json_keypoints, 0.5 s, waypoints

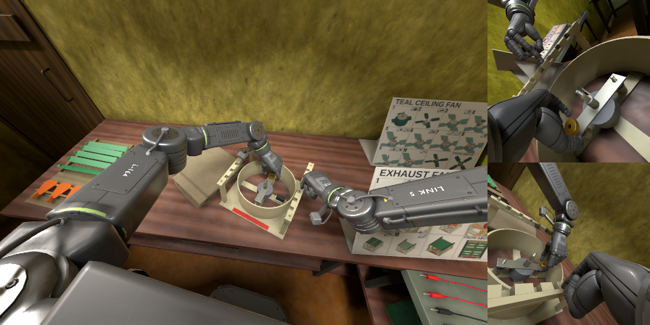R 466 -93 947, 30 18 -94, 82 45 35, 0, tips 18 37 68, 14 42 105, 5 37 63, -9 34 55, -19 32 50. L 552 13 865, 7 -6 -100, 41 91 -3, 23, tips 13 -14 105, 12 -64 105, 5 -36 62, -8 -34 53, -19 -34 48. Base. Head 14 49. Camera 126 18 1415, 64 16 -75, 24 -97 0
{"right": {"points": [429.6, -114.5, 1059.4, 457.7, -97.9, 943.5, 474.1, -88.8, 950.5], "thumb": [18.1, 37.2, 67.7], "index": [14.1, 42.0, 105.1], "middle": [5.3, 36.6, 62.8], "ring": [-8.6, 33.7, 55.3], "little": [-18.8, 32.4, 50.0]}, "left": {"points": [543.3, 20.6, 984.7, 560.7, 33.2, 864.6, 543.1, -6.2, 865.7], "thumb": [12.5, -14.4, 104.6], "index": [12.3, -64.2, 105.1], "middle": [5.4, -36.1, 61.6], "ring": [-8.5, -34.2, 53.2], "little": [-18.6, -33.6, 48.1]}, "base": [0.0, 0.0, 0.000], "head": [0.247, 0.850]}

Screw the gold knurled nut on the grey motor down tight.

{"right": {"points": [432.6, -113.7, 1051.4, 459.5, -98.0, 935.1, 476.0, -88.9, 941.9], "thumb": [18.2, 37.5, 68.5], "index": [13.1, 48.5, 106.1], "middle": [5.4, 36.7, 63.2], "ring": [-8.5, 33.6, 56.0], "little": [-19.1, 32.5, 50.6]}, "left": {"points": [549.9, 25.5, 983.5, 546.2, 55.5, 863.4, 559.0, -4.5, 863.7], "thumb": [12.7, -1.9, 104.6], "index": [12.3, -76.7, 105.1], "middle": [5.4, -36.4, 61.7], "ring": [-8.5, -34.3, 54.9], "little": [-18.1, -33.7, 48.9]}}
